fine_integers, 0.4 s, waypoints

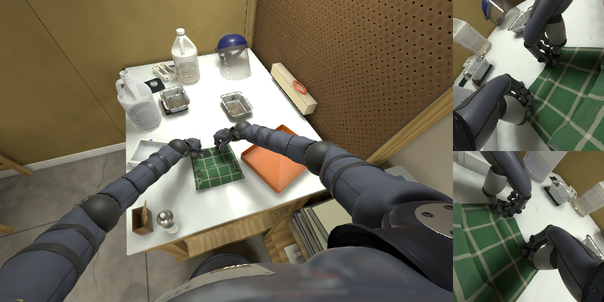R 636 -132 873, 0 0 -100, 83 56 0, 0, tips 15 54 119, 24 51 124, 4 54 123, -13 52 122, -27 53 109. L 625 -8 872, 1 -1 -100, -90 43 -1, 2, tips 17 -45 118, 20 -59 122, 4 -65 123, -13 -67 122, -28 -69 110. Base. Head -15 55. Camera 119 -19 1601, 55 -15 -82, -26 -97 0
63608,-13185,87338,14686,27714,14,0,1489,5430,11862,2398,5075,12364,438,5380,12328,-1252,5175,12171,-2715,5319,10915,62480,-789,87227,-16677,26562,-151,229,1666,-4495,11802,2045,-5949,12228,396,-6497,12295,-1261,-6676,12202,-2779,-6879,10952,0,0,0,-2610,9597

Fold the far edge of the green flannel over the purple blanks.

63685,-13237,87265,14695,27707,-12,0,1487,4231,12461,2091,5236,12568,437,5480,12528,-1252,4875,12171,-2710,5117,10916,62275,-911,87024,-16683,26563,-148,0,1813,-5882,11295,2025,-4797,11946,396,-5619,12197,-1262,-5927,12205,-2786,-6140,10956,-16,0,2,-2613,9596
